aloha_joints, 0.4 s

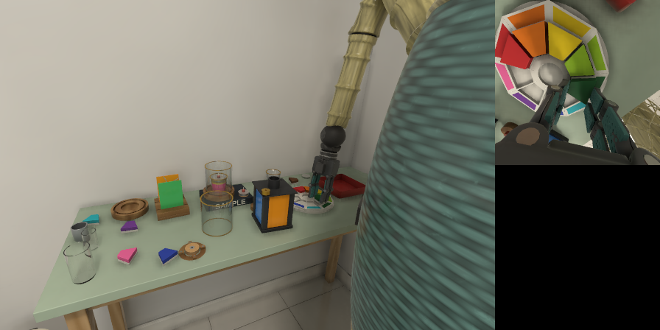R joints 150 34 -33 134 2 -7 56, 400 -484 55, 4 17 -99, -97 22 0, 37. Torso joints 664. Base. Camera 167 350 474, 53 -77 -35, -82 -57 2
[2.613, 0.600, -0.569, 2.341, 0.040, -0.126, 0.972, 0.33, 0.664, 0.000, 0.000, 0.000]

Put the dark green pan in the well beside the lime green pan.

[2.590, 0.615, -0.558, 2.335, 0.040, -0.108, 0.969, 0.28, 0.664, 0.000, 0.000, 0.000]
